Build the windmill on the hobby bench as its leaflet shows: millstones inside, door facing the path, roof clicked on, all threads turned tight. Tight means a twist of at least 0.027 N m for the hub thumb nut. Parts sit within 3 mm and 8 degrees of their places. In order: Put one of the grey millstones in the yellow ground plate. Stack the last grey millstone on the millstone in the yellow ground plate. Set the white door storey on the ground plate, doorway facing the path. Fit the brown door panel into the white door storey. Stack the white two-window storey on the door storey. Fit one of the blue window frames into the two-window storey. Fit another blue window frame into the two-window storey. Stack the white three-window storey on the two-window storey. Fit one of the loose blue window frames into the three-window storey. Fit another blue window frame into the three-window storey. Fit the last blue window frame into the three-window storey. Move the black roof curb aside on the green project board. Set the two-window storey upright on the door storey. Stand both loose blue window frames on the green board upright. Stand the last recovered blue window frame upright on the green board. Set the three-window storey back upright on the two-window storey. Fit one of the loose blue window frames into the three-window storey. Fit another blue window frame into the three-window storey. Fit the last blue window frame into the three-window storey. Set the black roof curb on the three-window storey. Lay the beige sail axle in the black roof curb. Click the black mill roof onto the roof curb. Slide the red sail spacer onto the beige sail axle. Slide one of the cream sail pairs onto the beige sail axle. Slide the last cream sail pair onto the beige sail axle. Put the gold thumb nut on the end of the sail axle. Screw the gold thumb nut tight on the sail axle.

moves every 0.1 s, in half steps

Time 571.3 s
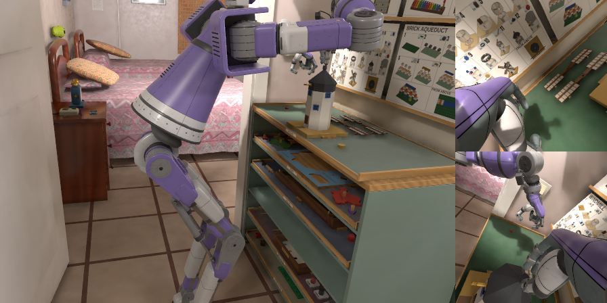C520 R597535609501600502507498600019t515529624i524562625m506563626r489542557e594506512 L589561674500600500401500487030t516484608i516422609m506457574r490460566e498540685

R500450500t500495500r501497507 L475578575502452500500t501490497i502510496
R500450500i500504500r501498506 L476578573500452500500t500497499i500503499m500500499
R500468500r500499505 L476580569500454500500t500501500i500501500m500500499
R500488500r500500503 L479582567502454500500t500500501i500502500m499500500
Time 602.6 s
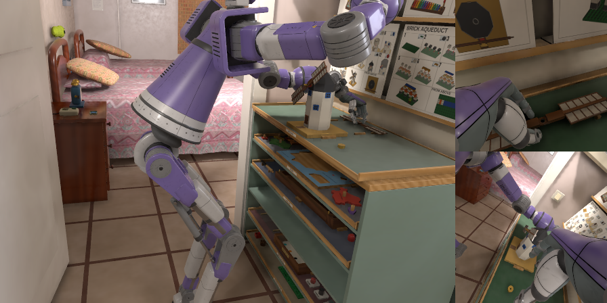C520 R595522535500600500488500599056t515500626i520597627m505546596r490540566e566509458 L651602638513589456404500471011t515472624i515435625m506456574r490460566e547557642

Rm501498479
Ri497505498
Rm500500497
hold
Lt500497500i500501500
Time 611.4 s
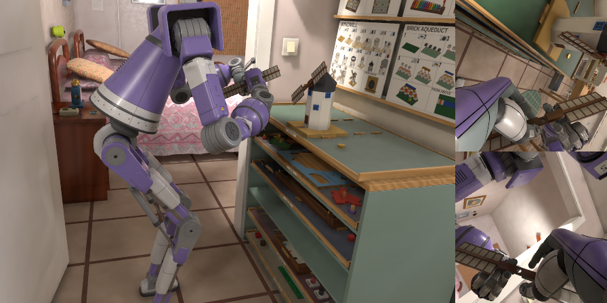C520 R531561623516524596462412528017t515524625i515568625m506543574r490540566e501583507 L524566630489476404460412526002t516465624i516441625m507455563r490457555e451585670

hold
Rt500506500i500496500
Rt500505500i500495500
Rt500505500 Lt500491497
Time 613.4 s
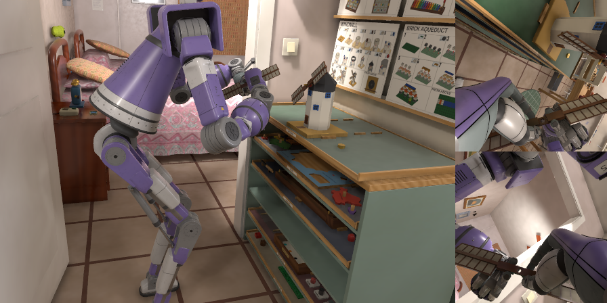C520 R531561623516524596462412528001t515536624i516560625m507544565r490542557e501583507 L524566630489475404460413527006t515467624i516438626m507455563r490457555e450585669

L500502510t500507500i499493499m500501504r500502504e498494512
Rm500501499r500501499 L503508529t500507500i499494500r500501505e493482531
R507498497493500495500 L507508544505502495500m500501508r500501506e499474540
R518496489478500484500e561450463 L511506546512506486500m499500505r500501506
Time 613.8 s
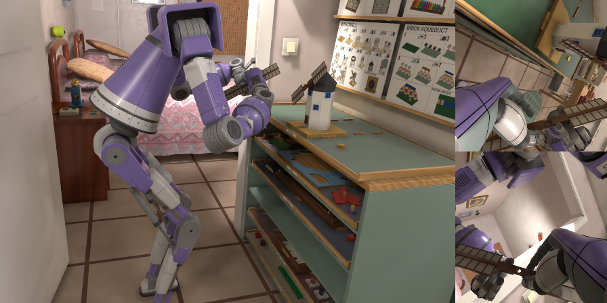C520 R531561622516527595460414531002t515536624i516560625m507545563r490543555e503582506 L525568636487478403458413526015t515474624i515431626m507456569r490458561e450582674

R534496481464500474500e598412445 L516498537522510475500m499500504r500501505e522470540
R544494477453500464500 L526486529532512465500m500500502r500501504e527462547
R550490478450500459500 L531476523540510456500m500500502e530462541
R552488478448502457500 L531472519542508454500m500500502
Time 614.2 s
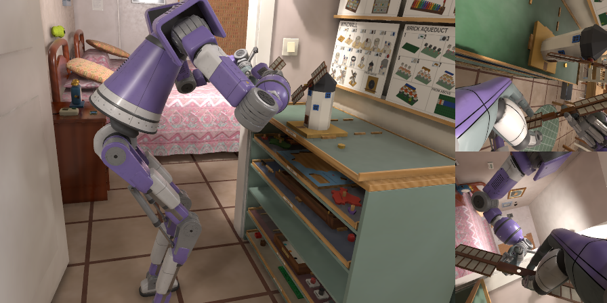C520 R541561618527551582441441556002t515536624i516560625m507545563r490543555e524560495 L530566642477505403437423510016t515475624i515431626m506456572r490460566e456575683

R552488478450506457500 L532470513544508457500m500500502
R550488480453508456500e553398499 L535468512546508457500m500500502
R548488482455510454500 L535466510548510457500m500500502
R545490485457514454500 L535468510547510461500
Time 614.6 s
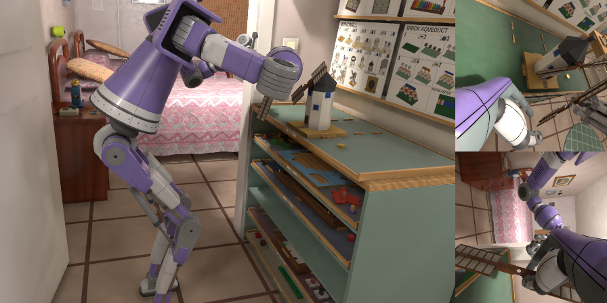C520 R552560612550563560433484573002t515536624i516560625m507545563r490543555e536538494 L537561645478544413416445494016t515475624i515431626m506457574r490460566e463569687

R543488487457518454500 L537466510547512463500
R543490487457520454500 L537464510546516465500
R540490488457522454500 L539462510548520467500
R536492488457524454500 L541462511549524472500
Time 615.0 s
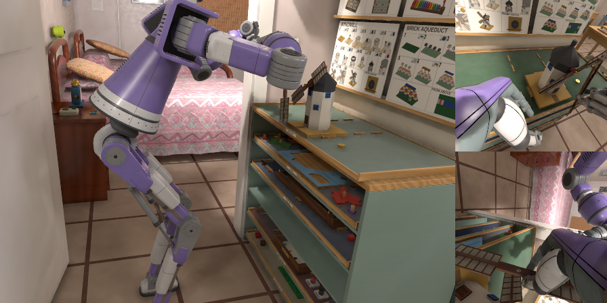C520 R562557609577556531447528580002t515536624i516560625m507545563r490543555e543532502 L546554648483575436405471491016t515475624i515431626m506457574r490460566e473561691

R535492487457524454500 L541462511547530473500
R534494489457524456500t502510497 L538460512544536477500
R536496494460522461500 L536460514542540479500
R538498500465518468500 L536458514538544478500e541438507
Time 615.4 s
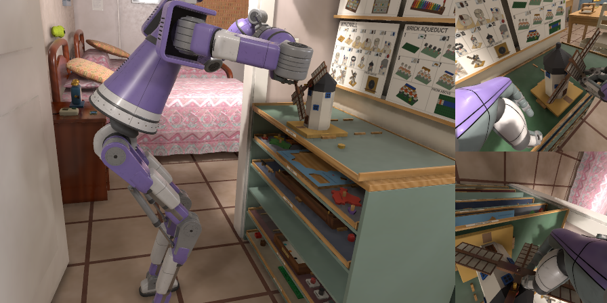C520 R570555605593536504473563573002t516536624i516560625m507545563r490543555e550528516 L554547652485593467401488511016t515475624i515431626m506457574r490460566e485550692

R532500503473512479500 L534460514536546480500e533440508
L528460515532546479500
R502502502496500497500 L523466510530544477500
L513474506526536476500
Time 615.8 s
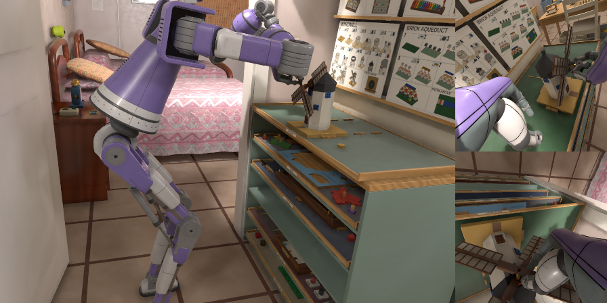C520 R573555606596529498480571568002t516536624i516560625m507545563r490543555e551527522 L560539655493600493408497540016t515475624i515431626m506457574r490460566e491540692

L505486505519524481500
L502494502510512489500
hold
L500500500
hold
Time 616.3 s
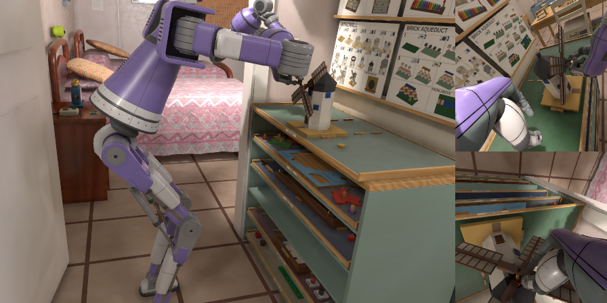C520 R573555606596529498480570568002t516536624i516560625m507545563r490543555e551527522 L560538656500600500412500547016t515475624i515431626m506457574r490460566e491539693

R502500498506500503500
R509498497515498507500
R513498496521498508500
R514498498517498505500
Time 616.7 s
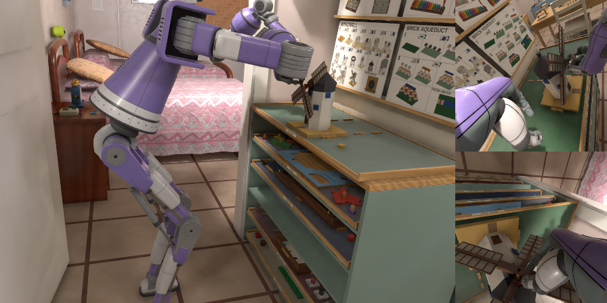C520 R574555605594533501477563574002t516536624i516560625m507545563r490543555e550528518 L560538656500600500412500547016t515475624i515431626m506457574r490460566e491539693

R512498500512498502500
R510500502
R508500501
R508500503
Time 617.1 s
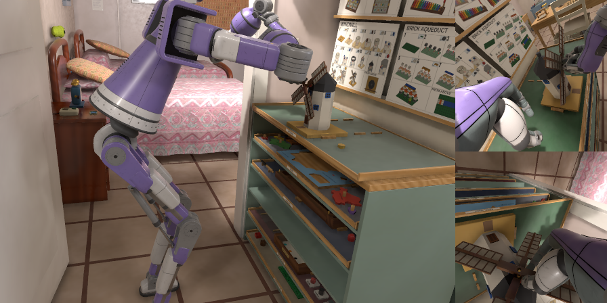C520 R577555606594534504476559577002t516536624i516560625m507545563r490543555e549529515 L560538656500600500412500547016t515475624i515431626m506457574r490460566e491539693

R506500503
hold
hold
hold
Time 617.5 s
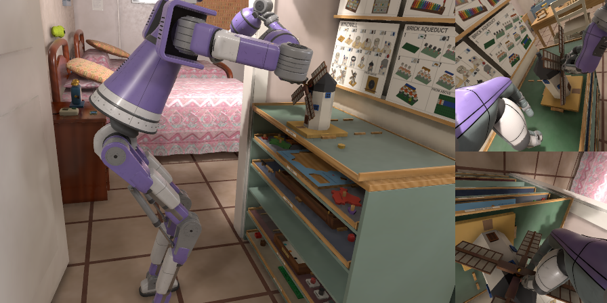C520 R577555606594533504476559577002t516536624i516560625m507545563r490543555e549529516 L560538656500600500412500547016t515475624i515431626m506457574r490460566e491539693

R504500501500498500500
R506498501500496498500e499492494
R506498501
R506500503
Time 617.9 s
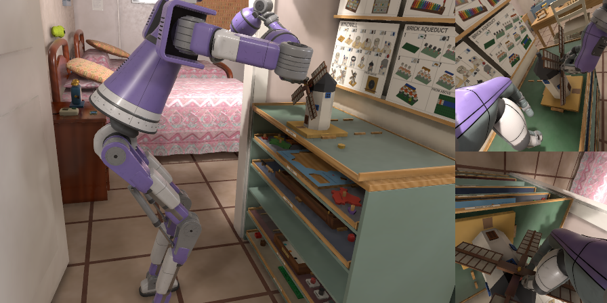C520 R578554606594533505475559576002t516536624i516560625m507545563r490543555e549528515 L560538656500600500412500547016t515475624i515431626m506457574r490460566e491539693

R504502503492500499500
R503502505487500496500
R503502505485500495500
R503502505485500495500
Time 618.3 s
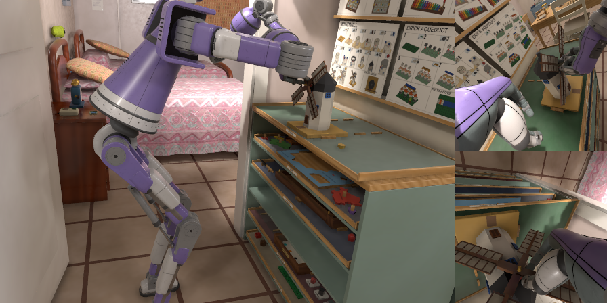C520 R579555607595531503476565572002t516536624i516560625m507545563r490543555e550527518 L560538656500600500412500547016t515475624i515431626m506457574r490460566e491539693

hold
hold
hold
R500500500t501507498i501493498
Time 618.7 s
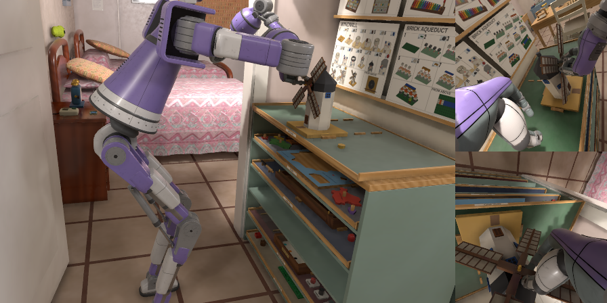C520 R579555607595530502477569569002t516536624i516560625m507545563r490543555e551526520 L560538656500600500412500547016t515475624i515431626m506457574r490460566e491539693

Rt500502499i500498499
Rt500499500i500501500
Rt500499500i500501500
Rt500498500i500502500
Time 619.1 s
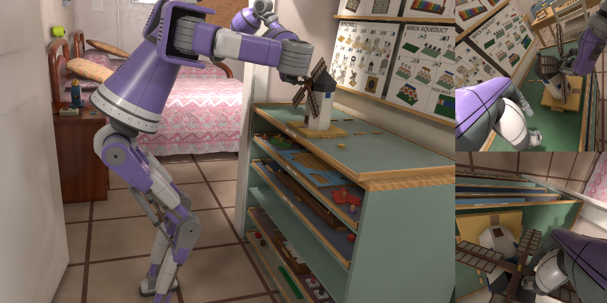C520 R580555607595530502477569569004t516534624i516561625m507545563r490543555e551526520 L560538656500600500412500547016t515475624i515431626m506457574r490460566e491539693

Rt500498500i500502500
Rt500494500i500505500m500500502r500499502
R496500499i499504500m500500504r500499505
R481500495t499496500i499502500m500500506r500499506
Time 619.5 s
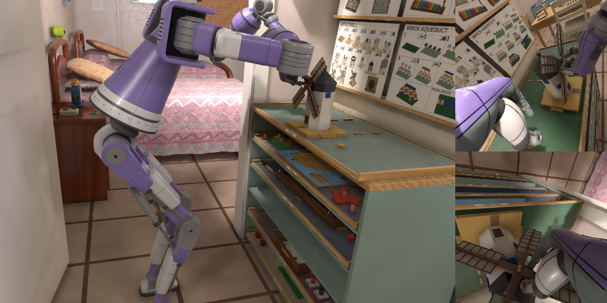C520 R579555607595530502477569569012t516529624i516566625m507545566r490542559e551526520 L560538656500600500412500547016t515475624i515431626m506457574r490460566e491539693

R463500488t499498500m500500506r500499505
R456500485502502502500m500500503r500499505
R457502481505506505500m500500502r500499504
R467508468514520514500m500500502r500499503
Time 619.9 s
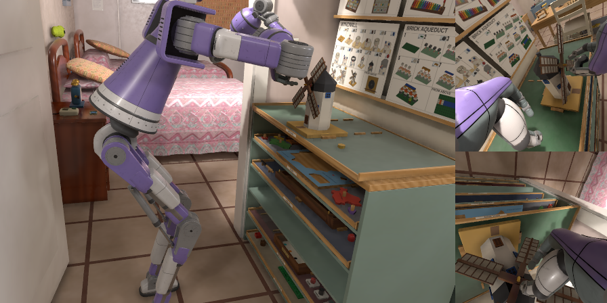C520 R570556604595532500477566572013t515528624i515566625m507544570r490540565e550527519 L560538656500600500412500547016t515475624i515431626m506457574r490460566e491539693

R480514452522532524500r500500502
R498518439527538531500m499500502
R514524429529542533500m499500502e472510426
R525526425529542533500
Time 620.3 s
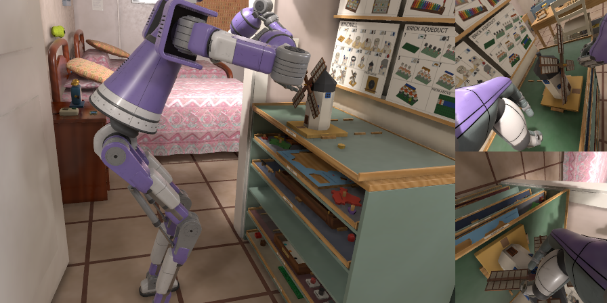C520 R569560592585551485486549586013t515528624i515566625m506544572r490540566e546531508 L560538656500600500412500547016t515475624i515431626m506457574r490460566e491539693

R530524426529540533500
R539526425529542533500m500499501
R544526428529542533500
R550526431529542531500
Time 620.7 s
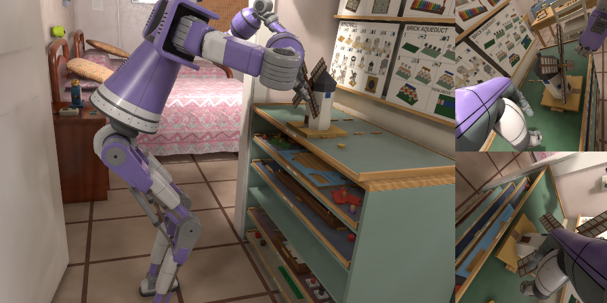C520 R577567574560576475508525596012t515528624i515566625m506543574r490541566e537531492 L560538656500600500412500547016t515475624i515431626m506457574r490460566e491539693

R556526432529542531500m500500501
R563528439529542531500
R570530447529542531500
R577530454529542531500
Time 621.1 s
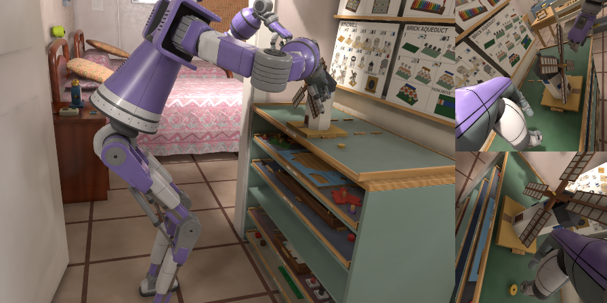C520 R589573562534592479533509594012t515528624i515566625m506543574r490541566e530531485 L560538656500600500412500547016t515475624i515431626m506457574r490460566e491539693

R581532465529544531500
R585532478530544529500e520510526
R581532489528542529500
R565524499524538524500
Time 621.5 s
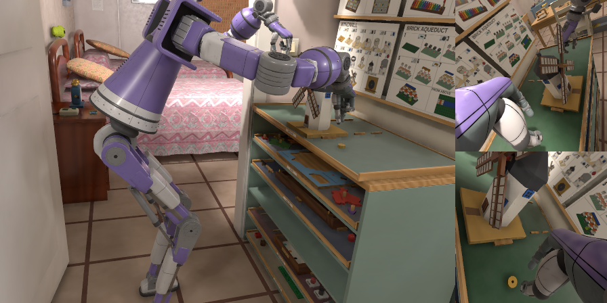C520 R605580558508599493560501580012t515528624i515566625m506543574r490541566e534534489 L560538656500600500412500547016t515475624i515431626m506457574r490460566e491539693

R544518505521532522500
R521508506512518512500
hold
hold
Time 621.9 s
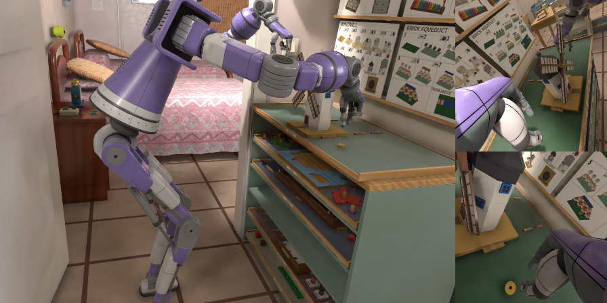C520 R609582559499600500569500573012t515528624i515566625m506543574r490541566e536536494 L560538656500600500412500547016t515475624i515431626m506457574r490460566e491539693

hold
Ri500501500
Rt500496501i500506501m500500504
Rt500484502i500519502m499504520
Rt500470501i503527501m498525542
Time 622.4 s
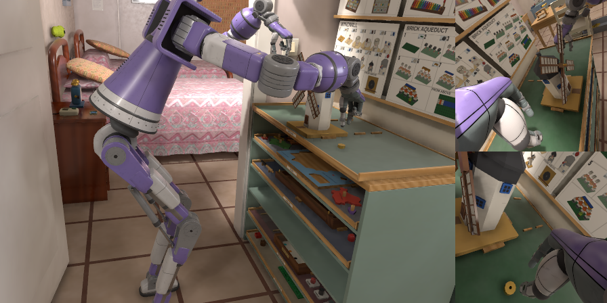C520 R609582559500600500568500573020t515523625i515573627m506543580r490541566e536536494 L560538656500600500412500547016t515475624i515431626m506457574r490460566e491539693

Rt500467498i507531498m499550545
Rt500475496i505520497m501558529
Ri505512497m502537509
Ri503505499m502520501
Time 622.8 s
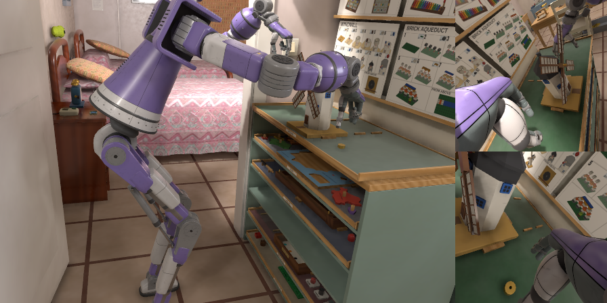C520 R609582559500600500568500573096t515490623i521603625m506599625r490541566e536536494 L560538656500600500412500547016t515475624i515431626m506457574r490460566e491539693

Rm501507500
hold
hold
R500506500t500509502i500497501m500497500
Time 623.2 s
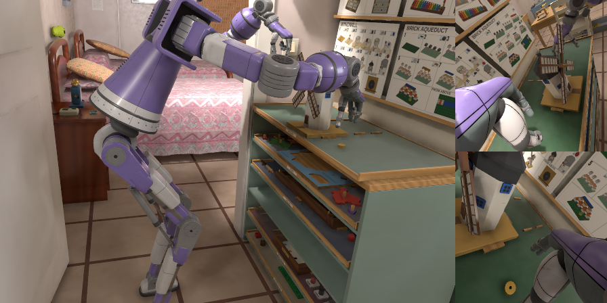C520 R609582559500600500568500573096t515488623i524606624m507606625r490541566e536536494 L560538656500600500412500547016t515475624i515431626m506457574r490460566e491539693

R500514500t500515502i500491501m500491500
R498520500t500517501i500489501m500488500
R498524500t500512500i500488500m500488500
R498528500t500511500i500489500m500488500
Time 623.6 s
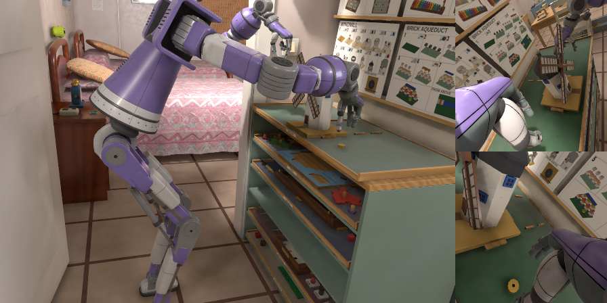C520 R609586559500600500568500573071t515506624i524592625m506593625r490541566e536537494 L560538656500600500412500547016t515475624i515431626m506457574r490460566e491539693

R500530500t500510500i500489500m500488500
R500530500500502498500t500510500i500488500m500488500
R500528500i500489500m500488500
R500522500i500494500m500495500
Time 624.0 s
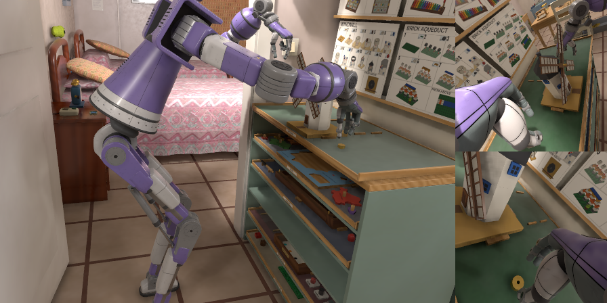C520 R609592559501600500569499572047t515517624i524578626m506578626r490541566e535540494 L560538656500600500412500547016t515475624i515431626m506457574r490460566e491539693

R500518500t500502500i500495500m500495500
R500510500t500503500i500496500m500497500
Rt500501500i500498500m500498500
Rt501506499i500496499m500496499r500500498
R500500500t500501500i500499500m500499500r500499500
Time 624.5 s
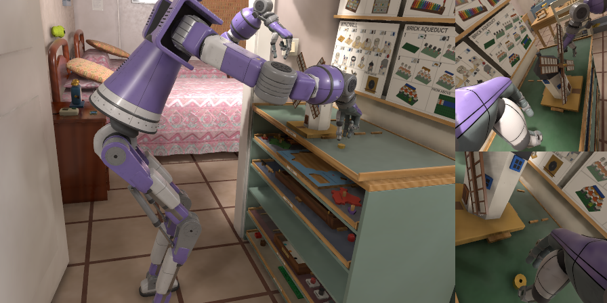C520 R609594559501600500569499572038t515521624i524573625m506574625r490541565e535541494 L560538656500600500412500547016t515475624i515431626m506457574r490460566e491539693

R500504500t500504499i500497499m500497499r500500499
R500518500t500498500i500501500m500501500r500500501
R498534498t500503500i500499500m500498500
R498540498500498502500t500500501
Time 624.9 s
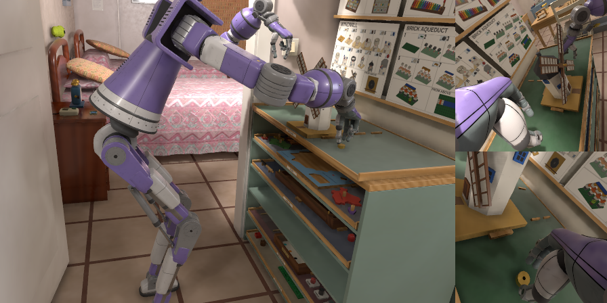C520 R608598559500600500569500572036t515522624i524572625m506573625r490540566e535542495 L560538656500600500412500547016t515475624i515431626m506457574r490460566e491539693

R500534500t500502500m500499500
R500518502500500500500t500506499i500496500m500497499r500500498
R498508500t499500500i500499500m500500501r500500501
Rt500499500m500500501r500500501
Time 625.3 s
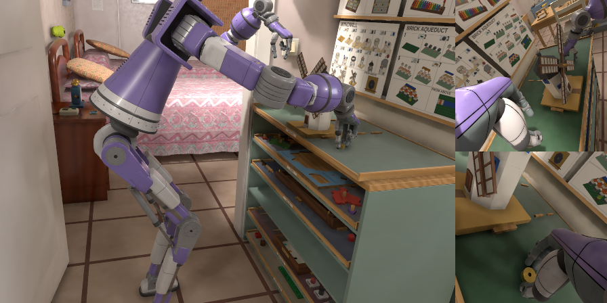C520 R608602559500600500569500573031t515525624i524570625m506571625r490540566e535544496 L560538656500600500412500547016t515475624i515431626m506457574r490460566e491539693

Rt500497501r500500501
Rt500501500i500498500m500497499
Rt500504500i500496500m500494499
Rt500505500i500496500m500494500
Rt500504500i500496500m500496500
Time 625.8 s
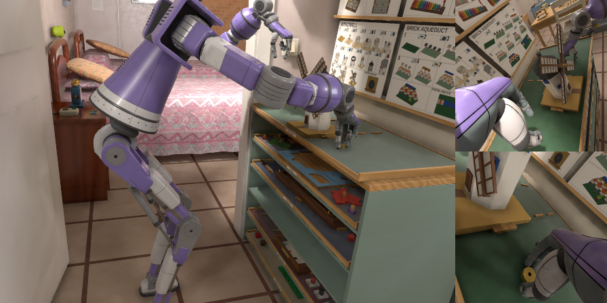C520 R608602559500600500569500573026t515526624i524567625m506566625r490540566e535544496 L560538656500600500412500547016t515475624i515431626m506457574r490460566e491539693

Rt500504500i500496500m500496500
Rt500504500i500496500m500495500
Rt500504500i500496500m500495500
Rt500501500i500499500m500499500
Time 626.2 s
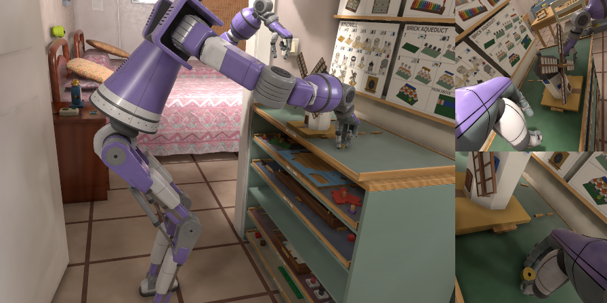C520 R608602559500600500569500573020t515528625i524564625m506563626r490540566e535544496 L560538656500600500412500547016t515475624i515431626m506457574r490460566e491539693

Rt500506498i500498499m500498498r500500499
Rt501511497i499497499m500497498r500500497
R500496500t501512497i499496499m500495498
R500478500499498496500i499494498m500494498r500500497
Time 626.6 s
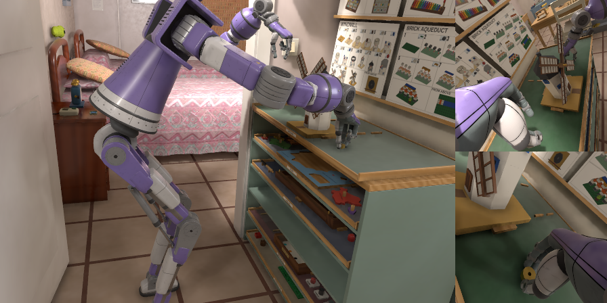C520 R608602559500600500569500573019t515530624i524564625m507563625r490540564e535544496 L560538656500600500412500547016t515475624i515431626m506457574r490460566e491539693

R496452499498494489500r500500497
R486428500496486475500e484466461
R473414502496480461500m499494498r500500497
R461412506496476451500
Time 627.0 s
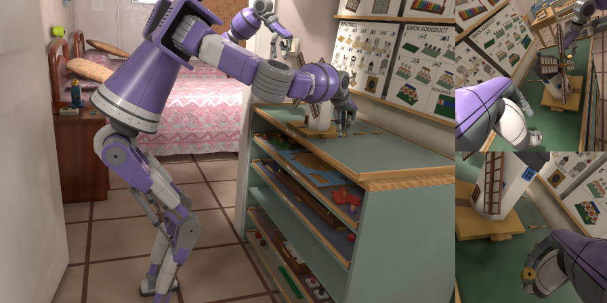C520 R606588559517599498561491578018t515530624i524563625m507563625r490540561e531538488 L560538656500600500412500547016t515475624i515431626m506457574r490460566e491539693

R452422510497474447500t501511497i499495499r500501497
R446434517495472446500
R445444523495474446500
R442454529494474448500m500495498r500501498
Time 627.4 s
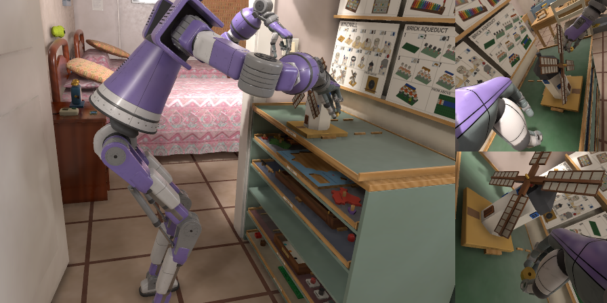C520 R597573562553585501539475589018t515530624i524564625m506562625r490541558e522534478 L560538656500600500412500547016t515475624i515431626m506457574r490460566e491539693

R439460537492476448500
R438466544490478448500
R439470551490478448500
R438474559488478447500
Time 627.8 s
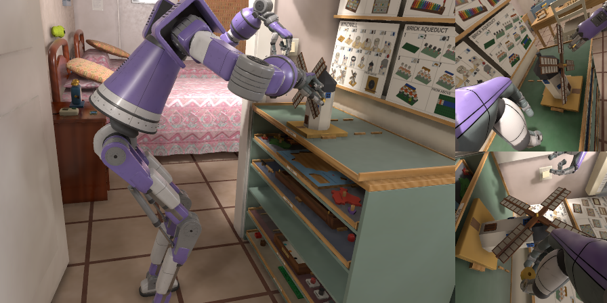C520 R585565571580560507513471595018t515530624i524564625m506562625r490542556e517536475 L560538656500600500412500547016t515475624i515431626m506457574r490460566e491539693

R436478566484478447500
R437484575483480446500
R440490581483478446500e517564545
R452496583482478448500e520560550
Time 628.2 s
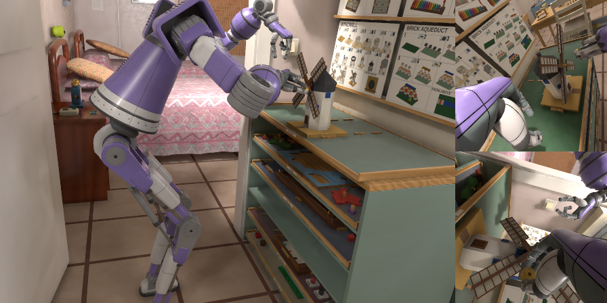C520 R573560587595527516489483598018t516530624i524564625m506562625r490542556e519548482 L560538656500600500412500547016t515475624i515431626m506457574r490460566e491539693

R469498580482478450500e522552552
R494502562486482459500e517536541
R514502539490486472500
R517502517496492485500
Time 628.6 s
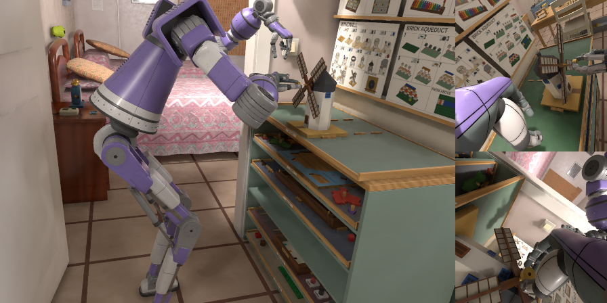C520 R571559600596501527473499596018t516530624i524564625m506562625r490542556e523556490 L560538656500600500412500547016t515475624i515431626m506457574r490460566e491539693

hold
R500502500500500500500
Rt499511497i499494498r500501500
hold
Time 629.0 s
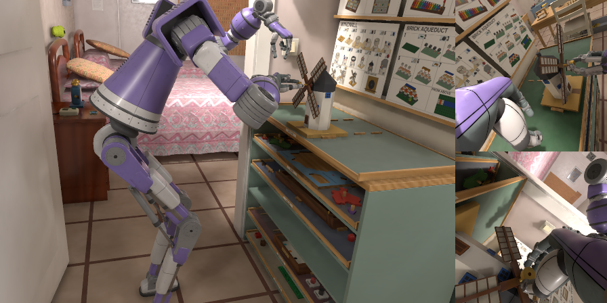C520 R571559601596499528472500596018t515530624i524564625m506562625r490542556e523557491 L560538656500600500412500547016t515475624i515431626m506457574r490460566e491539693

R502500500500500502500
R510498504499498504500
R517498505497498508500
R519498505
